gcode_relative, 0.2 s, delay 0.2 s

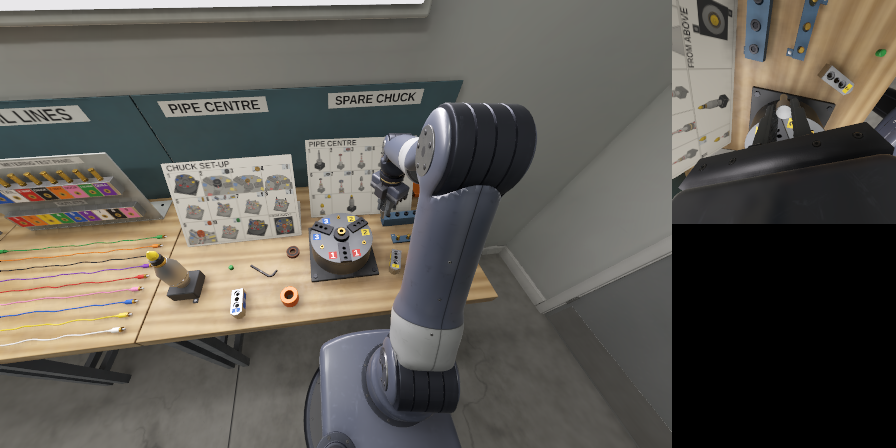R 516 -58 162, 0 0 -100, -85 -52 0, 21. Base. Head -5 50. Camera 18 146 699, 64 -6 -77, -9 -100 0

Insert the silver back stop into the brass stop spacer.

G91 G1 X-17.1 Y53.0 Z3.6 A0.0 B0.0 C0.0 S0.0
